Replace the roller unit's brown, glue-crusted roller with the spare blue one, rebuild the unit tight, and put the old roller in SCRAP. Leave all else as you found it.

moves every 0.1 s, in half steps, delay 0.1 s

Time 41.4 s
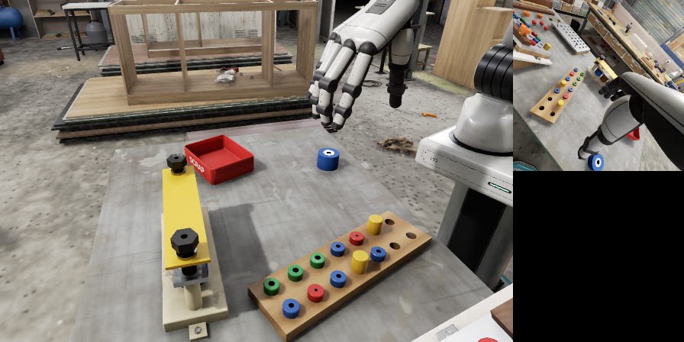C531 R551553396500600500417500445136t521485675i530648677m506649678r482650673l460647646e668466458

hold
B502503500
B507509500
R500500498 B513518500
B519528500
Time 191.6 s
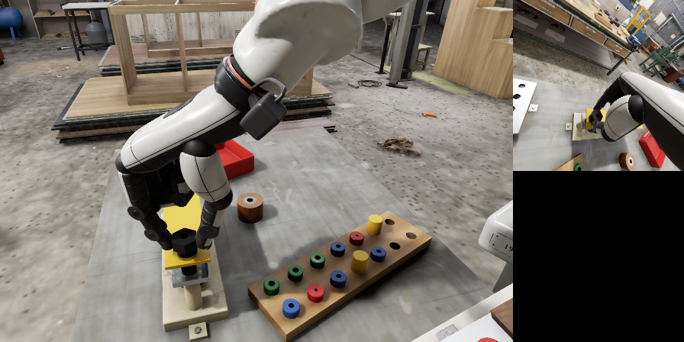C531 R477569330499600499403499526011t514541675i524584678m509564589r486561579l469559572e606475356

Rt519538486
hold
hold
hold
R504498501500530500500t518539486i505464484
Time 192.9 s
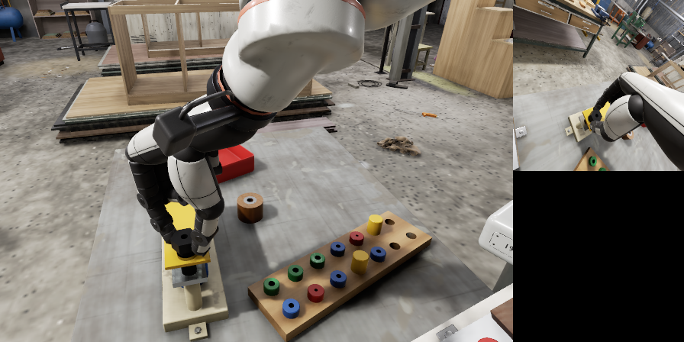C531 R477569330498600499419499559012t517541676i525584678m509564589r486561579l469559572e602479351

hold
R502498498500508500500
R502498498500532500500t523540485
R502498500500560500500
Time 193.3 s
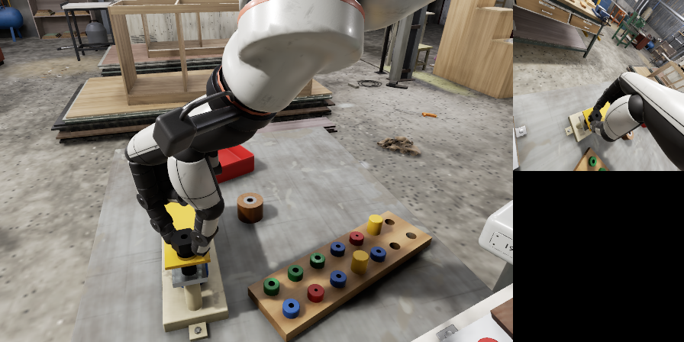C531 R477569330498600499422499563012t517541676i525584678m509564589r486561579l469559572e600480350

R502498500500498500500
hold
hold
hold
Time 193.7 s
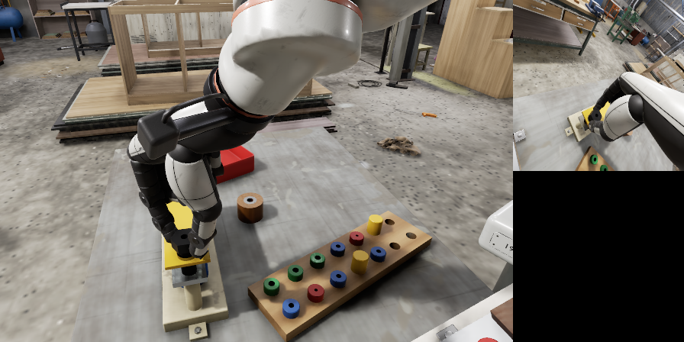C531 R477569331498600499423499564013t520540676i525584678m509564589r486561579l469559572e601479350

hold
R502498500500534500500
R502498500500562500500
R502498500500572500500
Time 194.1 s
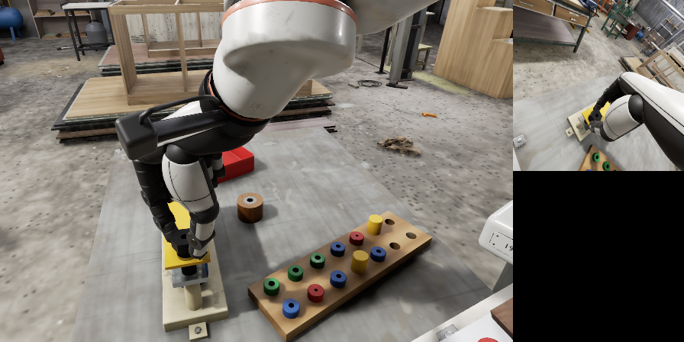C531 R477569330498600500438499579013t516540676i525584678m509564589r486561579l469559572e597483347

R502498502500486500500
R502498502
hold
hold
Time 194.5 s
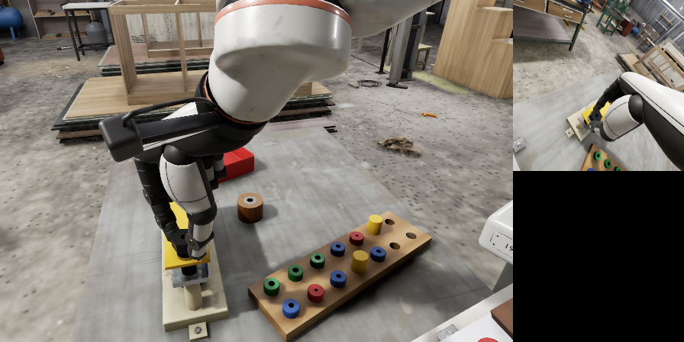C531 R477569331498600500432499573013t520540676i525584678m509564589r486561579l469559572e598482349

hold
R502498502500500500500
hold
hold
